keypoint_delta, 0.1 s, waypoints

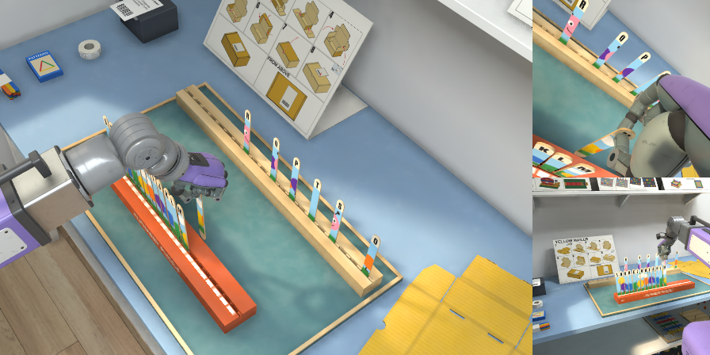R -81 923 720, -3 100 -6, 86 6 51, 0, tips 18 40 103, 20 51 102, 7 32 70, -8 28 64, -17 31 56. Base. Camera 1101, 3 77 64, 100 -4 0

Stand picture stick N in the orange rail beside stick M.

R497504475489499508497500513t503516488i503487489m500500500r500500499l500500501 B500500499
